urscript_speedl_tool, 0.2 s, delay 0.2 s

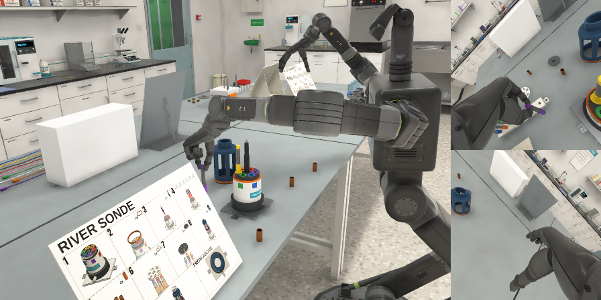R 299 240 1658, 0 100 0, -96 0 28, 96, tips 15 -12 123, 21 106 124, 4 106 125, -13 107 122, -28 104 102. L -86 433 1048, 0 100 0, 81 0 -58, 1, tips 15 -34 124, 16 -57 126, 7 -45 65, -10 -42 58, -22 -41 52. Base. Camera 626, -1 34 94, 100 3 0

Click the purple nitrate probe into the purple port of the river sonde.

speedl(in_tool([0.000, -0.002, 0.000, 0.00, 0.00, 0.00]), a=5) # right
rq_move(0) # right
set_thumb([0.000, 0.000, 0.000]) # right
set_index([0.000, 0.000, 0.000]) # right
set_middle([0.000, 0.000, 0.000]) # right
set_ring([0.000, 0.000, 0.000]) # right
set_little([0.000, 0.000, 0.000]) # right
speedl(in_tool([0.125, 0.076, -0.080, 0.01, 0.01, 0.69]), a=5) # left
rq_move(255) # left
set_thumb([0.000, 0.000, 0.000]) # left
set_index([0.000, 0.000, 0.000]) # left
set_middle([0.000, 0.000, 0.000]) # left
set_ring([0.000, 0.000, 0.000]) # left
set_little([0.000, 0.000, 0.000]) # left
set_base([0.000, 0.000, 0.00])
